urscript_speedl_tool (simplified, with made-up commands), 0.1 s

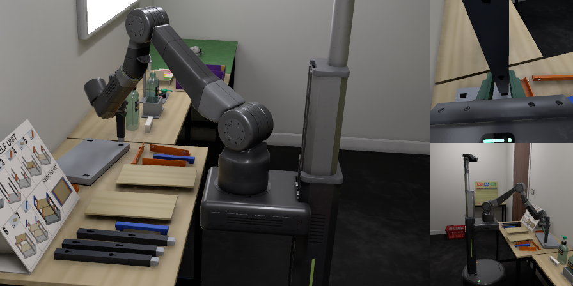R -332 731 2078, 20 61 77, 97 1 -26, 26. Base. Camera 1669, 1 37 93, 100 -3 0

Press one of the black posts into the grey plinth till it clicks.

speedl(in_tool([-0.055, -0.007, 0.032, -0.06, 0.11, 0.07]), a=5)
rq_move(255)
set_base([0.000, 0.000, 0.00])
